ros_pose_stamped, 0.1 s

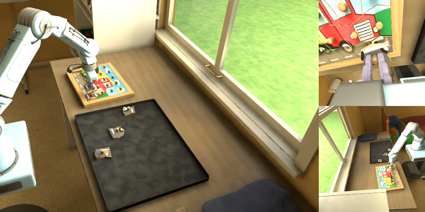R 510 349 846, 0 0 -100, 2 -100 0, 13. Base. Camera 254 -912 1689, 37 70 -61, 91 -41 7
pose: {position: {x: 0.5099, y: 0.3491, z: 0.8456}, orientation: {x: -1.000, y: -0.010, z: 0.000, w: 0.001}}
gripper: {position: 0.0128}
base: {forward: 0.0000, left: 0.0000, turn_left: 0.000}

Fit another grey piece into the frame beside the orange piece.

pose: {position: {x: 0.5027, y: 0.3841, z: 0.8326}, orientation: {x: -1.000, y: 0.008, z: 0.000, w: 0.001}}
gripper: {position: 0.0091}
base: {forward: -0.0001, left: 0.0000, turn_left: 0.000}
